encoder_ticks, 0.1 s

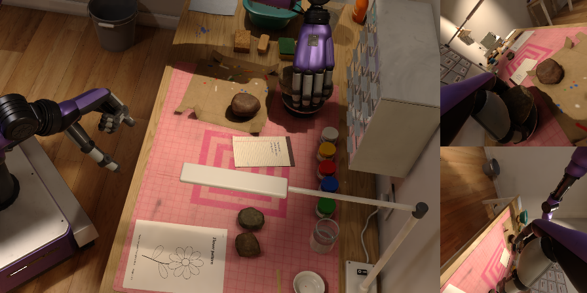R joints 58 3 -71 99 -116 54 113, 576 331 234, 51 49 -71, -70 72 -1, 92, tips 27 1 218, 27 163 219, 11 76 130, -17 71 115, -37 68 104. L joints 31 62 2 38 87 -85 -96, 617 1032 85, 11 7 -99, -68 73 -2, 100, tips 30 -18 218, 39 -148 222, 7 -140 220, -24 -140 214, -48 -141 191. Torso joints 525. Camera 1422 -59 1422, -45 41 -79, 60 80 7
2709,2083,1245,3175,725,2667,3332,92,27,1,218,27,163,219,11,76,130,-17,71,115,-37,68,104,2403,2748,2073,2480,3041,1086,952,100,30,-18,218,39,-148,222,7,-140,220,-24,-140,214,-48,-141,191,525

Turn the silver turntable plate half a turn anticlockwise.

2708,2086,1246,3180,724,2668,3334,92,27,1,218,26,163,219,11,76,129,-17,71,116,-37,68,104,2365,2759,2089,2535,3045,1093,983,84,28,-39,217,39,-140,223,7,-130,217,-24,-136,214,-48,-140,191,525
